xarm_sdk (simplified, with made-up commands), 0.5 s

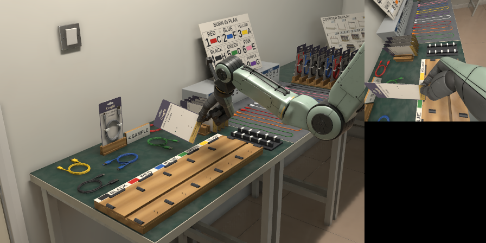R 729 145 135, 53 49 -69, 12 -85 -51, 0, tips 19 50 148, 22 63 150, 8 54 76, -13 52 67. Base. Camera -435 910 679, 80 -47 -37, -52 -85 -4
arm.set_servo_cartesian([728.8, 145.1, 135.3, -143.7, -30.7, -12.8])
arm.set_gripper_position(0)
arm.move_thumb(19.2, 49.6, 147.8)
arm.move_index(22.2, 63.3, 150.2)
arm.move_middle(7.9, 53.9, 75.8)
arm.move_ring(-13.3, 51.6, 67.3)
base.move(0.0, 0.0, 0.0)

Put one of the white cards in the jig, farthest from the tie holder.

arm.set_servo_cartesian([644.9, 228.7, 120.5, -125.4, -20.0, -19.2])
arm.move_thumb(21.6, 63.6, 143.1)
arm.move_index(24.5, 49.5, 145.0)
arm.move_middle(8.0, 53.9, 75.7)
arm.move_ring(-13.2, 51.6, 67.2)
